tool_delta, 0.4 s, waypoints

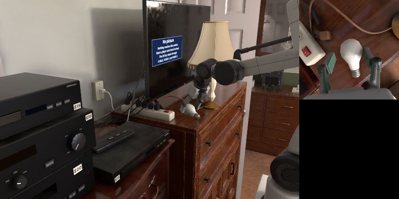R 184 412 1143, -22 86 45, 90 0 45, 72. Base. Camera 1693, -1 30 95, 100 2 0

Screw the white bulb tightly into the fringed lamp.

R499500496500503500500
